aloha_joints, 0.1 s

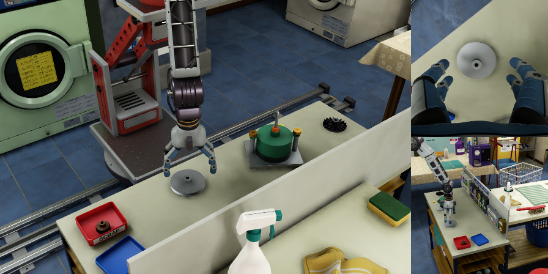R joints 25 70 83 1 28 -86, 741 -256 66, 0 1 -100, 49 87 1, 111, tips 18 -63 147, 18 63 147, -18 63 147, -18 -64 147. Torso joints 565. Base. Camera 1548 -766 911, -65 45 -61, 57 82 0
[0.430, 1.217, 1.449, 0.019, 0.482, -1.503, 0.88, 0.018, -0.063, 0.147, 0.018, 0.063, 0.147, -0.018, 0.063, 0.147, -0.018, -0.064, 0.147, 0.565, 0.000, 0.000, 0.000]

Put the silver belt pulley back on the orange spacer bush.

[0.435, 1.251, 1.425, -0.006, 0.463, -1.482, 0.88, 0.018, -0.063, 0.147, 0.018, 0.064, 0.147, -0.018, 0.064, 0.147, -0.018, -0.064, 0.147, 0.565, 0.000, 0.000, 0.000]
